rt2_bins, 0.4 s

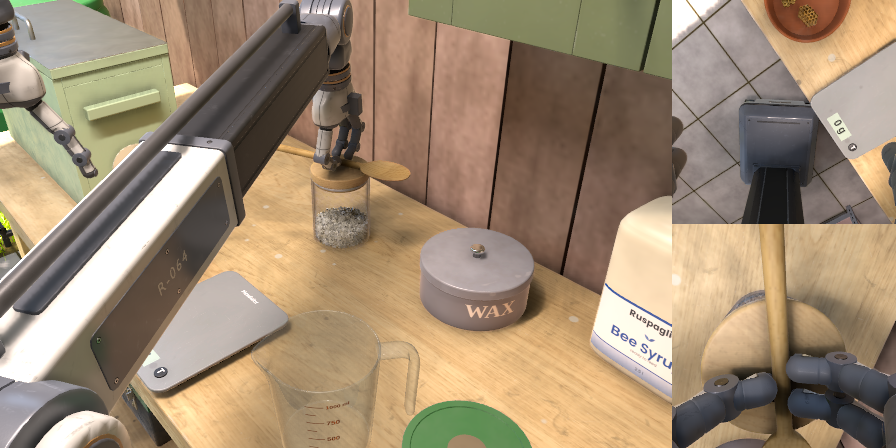R 741 -417 148, 15 -7 -99, 85 -51 16, 5, tips 0 -13 129, 12 9 131, -12 9 130. L 523 -15 263, 0 0 -100, 0 -100 0, 126, tips 0 75 145, 12 -74 147, -12 -74 147. Camera -200 -389 619, 85 -2 -53, -3 -100 -3

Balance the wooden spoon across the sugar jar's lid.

0 128 128 123 128 128 128 255 128 128 128 128 127 128 128 128 128 128 128 128 128 128 128 0 128 128 128 128 128 128 128 128 128
